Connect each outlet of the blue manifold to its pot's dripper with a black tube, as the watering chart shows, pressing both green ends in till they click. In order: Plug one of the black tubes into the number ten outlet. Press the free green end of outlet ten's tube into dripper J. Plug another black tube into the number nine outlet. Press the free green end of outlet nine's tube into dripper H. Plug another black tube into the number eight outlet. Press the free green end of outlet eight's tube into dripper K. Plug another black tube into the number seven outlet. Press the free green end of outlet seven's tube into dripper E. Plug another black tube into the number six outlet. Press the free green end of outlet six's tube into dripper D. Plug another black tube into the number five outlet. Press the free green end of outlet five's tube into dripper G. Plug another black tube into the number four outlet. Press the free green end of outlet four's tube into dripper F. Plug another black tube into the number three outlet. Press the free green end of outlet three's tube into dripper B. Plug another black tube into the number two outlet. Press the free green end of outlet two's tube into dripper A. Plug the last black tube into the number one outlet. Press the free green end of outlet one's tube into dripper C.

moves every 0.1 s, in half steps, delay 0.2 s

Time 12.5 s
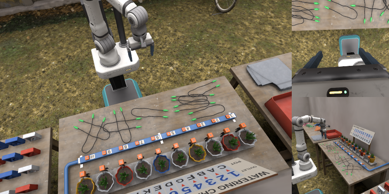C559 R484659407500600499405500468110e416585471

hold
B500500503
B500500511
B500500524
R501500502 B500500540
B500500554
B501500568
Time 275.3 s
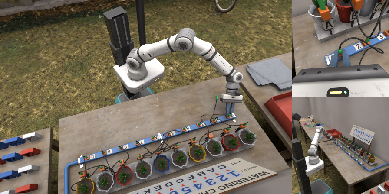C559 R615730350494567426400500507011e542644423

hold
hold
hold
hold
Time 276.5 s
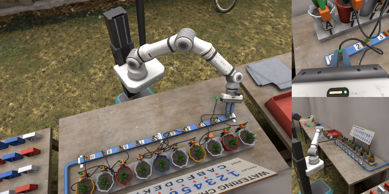C559 R615730350494567426400500508014e542644423

hold
hold
R499496503502500499500
R499486521506500499500
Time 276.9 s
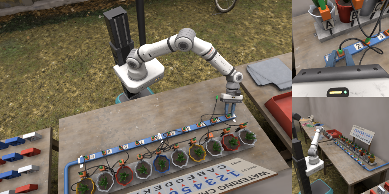C559 R615730350494567426400500507024e542644423

R499476541515502499500
R498476553537508497500
R496484554555512494500
R496492554562512490500
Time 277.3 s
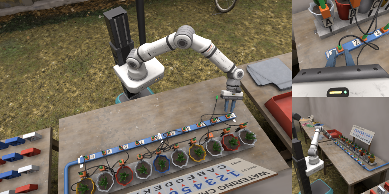C559 R615726359493581441401500511024e540640425

R497496556564510489500
R495498555564510489500
R494502553563510487500
R495506552562510486500
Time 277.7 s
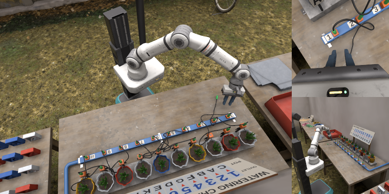C559 R613725371497599484402500519024e536638420

R495510550564512485500
R492514549564512485500
R492516549563512483500
R493522547562512481500
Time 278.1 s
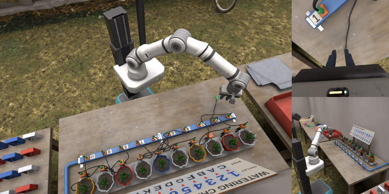C559 R612728382508595530404500527024e533640412

R494526541560510480500
R496526527549508481500
R497524515536506486500
R497514508520504494500
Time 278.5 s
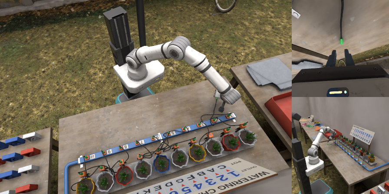C559 R611733390523575563406501533024e532645404

hold
hold
hold
hold
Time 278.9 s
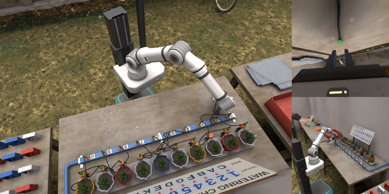C559 R611734390524571566406500534024e532647401

R498502501
R497518499
R497536499500498500500
R497536499
R498526501
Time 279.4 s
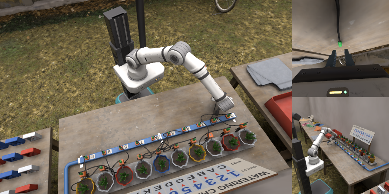C559 R610740390523571567406500534024e533649400

R498516501
R500508500
hold
R500500500
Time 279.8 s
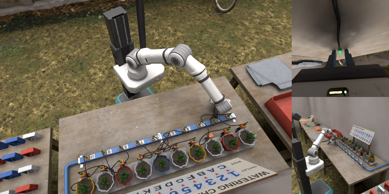C559 R610743390524571567406500534024e534651400

hold
hold
R500498500500500500476
hold
hold
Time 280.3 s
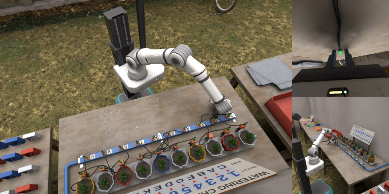C559 R610743390524571567406500534024e534651399

hold
hold
hold
R500496500
R497476499
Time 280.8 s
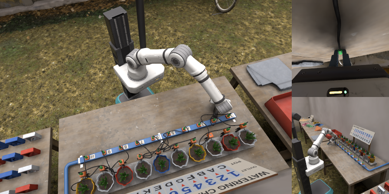C559 R610743390524571567406500534012e534651399

R496450497496498500500
R490426489484494504500
R484412481473492509500
R474410471464490512500
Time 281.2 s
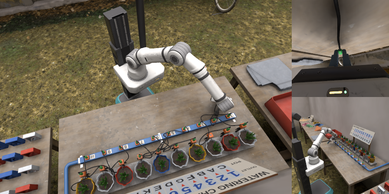C559 R609730388521576561405501531012e531645402

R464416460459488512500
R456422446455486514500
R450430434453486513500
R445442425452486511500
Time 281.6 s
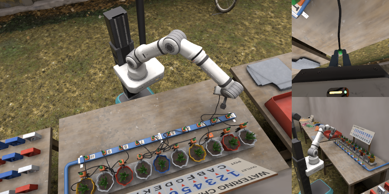C559 R602714380510591540403500524012e524633410

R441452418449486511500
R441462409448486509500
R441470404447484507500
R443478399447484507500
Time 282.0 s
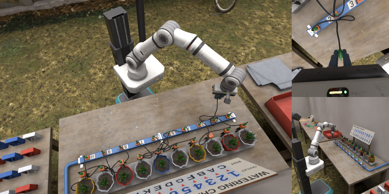C559 R588702360501600499401501512013e516625415

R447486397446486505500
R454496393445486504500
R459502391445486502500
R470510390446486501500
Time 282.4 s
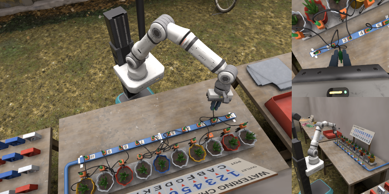C559 R579699340500594465400501502012e509620418

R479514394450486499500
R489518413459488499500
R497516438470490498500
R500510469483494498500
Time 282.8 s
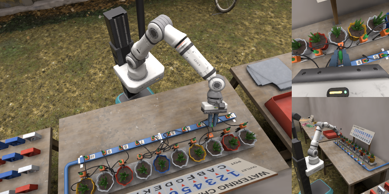C559 R574701318505576435400500492012e508621415

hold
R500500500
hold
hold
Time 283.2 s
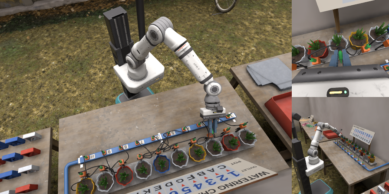C559 R574702314508571430401501489012e508621414

hold
R494500523
R487502549500494500500
R475502574501478502500
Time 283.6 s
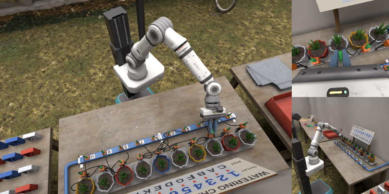C559 R574703317508571430401501489012e507621415

R461506586505464502500
R449512588507454501500
R444516583505452502500
R451518566505458502500
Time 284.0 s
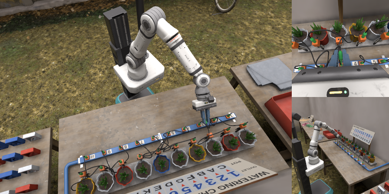C559 R565704335527572436408500461012e495612426

R461518547505468502500
R472518533503476501500
R480512522503482501500
R487508514503488501500
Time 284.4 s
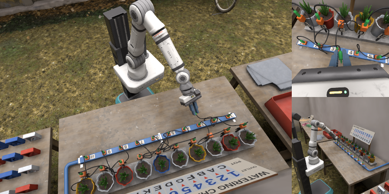C559 R556708345539574446419500442012e485608433

R491508509500492500500
R491508509500492500500
R491504509501492502500
R493504508503494501500
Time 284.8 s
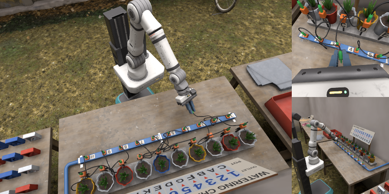C559 R554709347542574448422500437012e483608434

R495506507502494499500
R492506506502492499500
R490506507500492500500
R489508510500490500500
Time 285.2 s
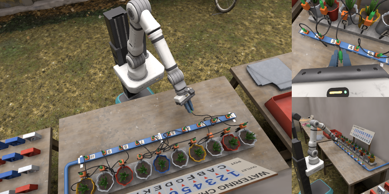C559 R553711348544575451425500433012e482607434

R490512512500490500500
R487516514502486499500
R483520515502482499500
R479536520501474502500
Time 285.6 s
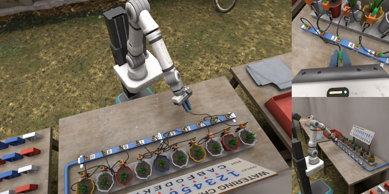C559 R550713351547576455430500428012e481607434

R476554524501466502500
R483574520502458504500
R496590513502450504500
R506586508502454504500
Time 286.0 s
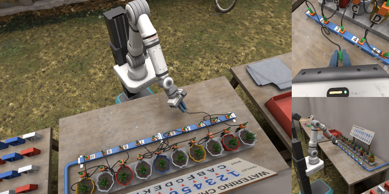C559 R546727355556578471454500411012e482609427

R512566501502464504500
R509536500501480502500
R504512500500492500500
hold
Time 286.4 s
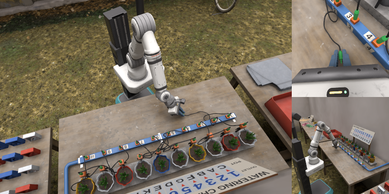C559 R547740356560579485475501403012e488616411

hold
R500500500
R496500500
R492500502
R489500501500498500500
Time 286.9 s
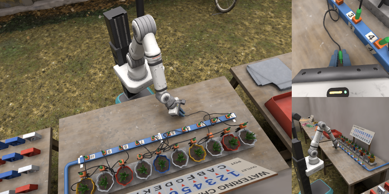C559 R547740356560579485476501403012e488616411

R489500501
R489500501
R488500502498498501500
R488500502
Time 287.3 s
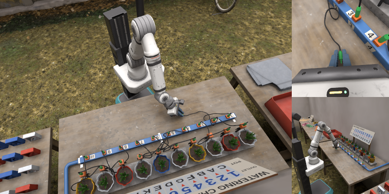C559 R545740356560579486477501403012e487616411

R489500501
R489502501500498500500
R488502499
R488500499
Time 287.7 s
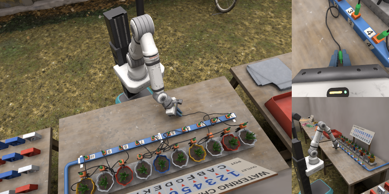C559 R542740356560579486478500402012e486615411

R489500501501498502500
R490500503
R489500501500498500500
R488500502
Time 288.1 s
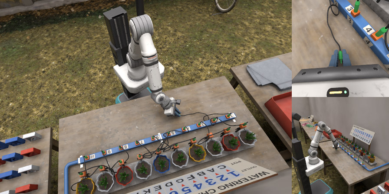C559 R540740356560579487479500402012e485615411

R487500500500498500500
R489500501
R489500501500498500500
R489500501
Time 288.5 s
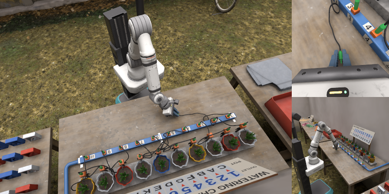C559 R538740356560579488480500402012e484615411

R489500501
R489502501500498500500
R489502501
R489500501500498500500
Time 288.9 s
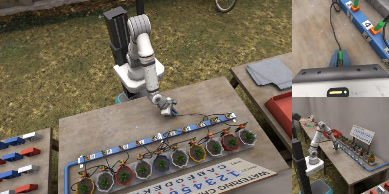C559 R535740357560579489482500402012e482615411

R488500502
R487500500500498500500
R488500499
R489500501
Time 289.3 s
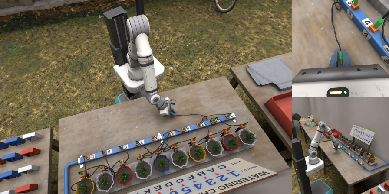C559 R532740357561579489483500401012e481615410

R490500503500498500500
R489500501
R488502499500498500500
R489502501
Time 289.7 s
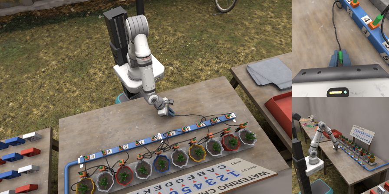C559 R530740357561579490484500401012e480615410

R489500501501498502500
R489498501
R488500502500498500500
R488500502
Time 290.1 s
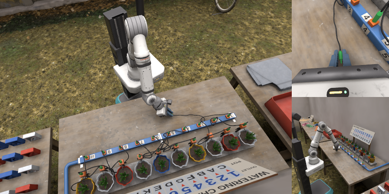C559 R528740357561579491485500401012e479615410

R489500501500498500500
R489500501
R488500499500498500500
R488500499
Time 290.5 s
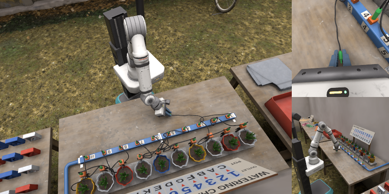C559 R525741357561579492486500401012e478615410

hold
R498500501
hold
hold
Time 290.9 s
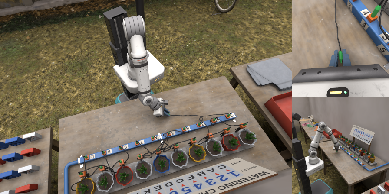C559 R524741357561579492487500401012e477615410

R498500501
R494500501
R489500501
R488500502500498500500
R489500501
R489500501
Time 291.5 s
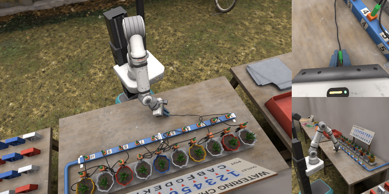C559 R522741358561579492488500401012e476615410

R489502501
R489500501
R489500501
R488500502
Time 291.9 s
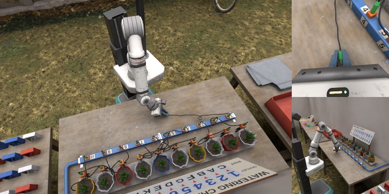C559 R519741358561579493488500401012e475614410

R488500502
R489500501
R489500501
R488502502500498500500
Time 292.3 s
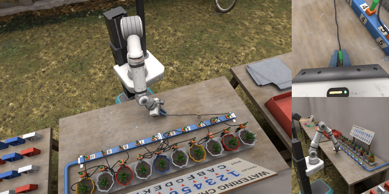C559 R517741358561579493488500401012e474614410

R488500502
R489500501
R489500501
R489500501
